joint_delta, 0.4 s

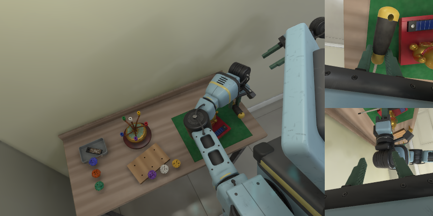R joints 110 58 -66 104 -59 66 -37, 518 -176 1101, 14 77 -62, -99 17 -1, 56. L joints 102 1 -79 70 -97 100 -115, 491 -43 876, -20 1 -98, 5 100 0, 27. Torso joints 406. Base. Camera 86 445 1769, 51 -15 -84, -38 -92 -7

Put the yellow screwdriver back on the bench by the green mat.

L471498452514442442409485
